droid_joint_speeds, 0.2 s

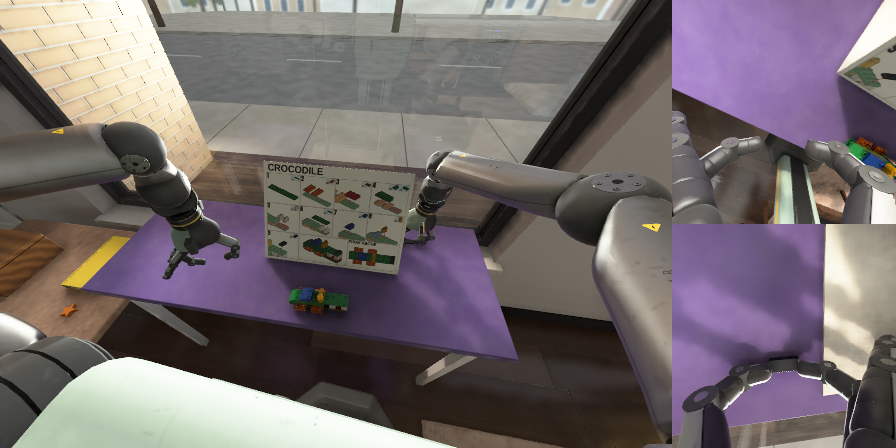R joints 93 13 -117 60 -65 18 48, 653 -126 5, 0 7 -100, -3 100 7, 25, tips 0 -22 130, 23 100 132, 0 21 132, -23 102 129. L joints 139 75 -137 131 -84 10 -102, 375 381 131, -1 0 -100, 46 -89 0, 43, tips 0 31 129, 23 -102 129, 0 -30 131, -23 -102 129. Torso joints 594. Base. Camera 132 19 610, 66 14 -74, 21 -98 0

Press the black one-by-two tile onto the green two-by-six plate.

[0.00, 0.00, 0.00, 0.01, 0.00, 0.00, 0.00, 0.81, 0.000, 0.009, -0.001, 0.000, -0.015, 0.017, 0.000, -0.008, 0.000, 0.000, -0.018, 0.015, 0.00, 0.00, 0.00, 0.00, 0.00, 0.00, 0.00, 0.65, 0.000, 0.000, 0.000, 0.000, 0.000, 0.000, 0.000, 0.000, 0.000, 0.000, 0.000, 0.000, 0.000, 0.000, 0.000, 0.00]
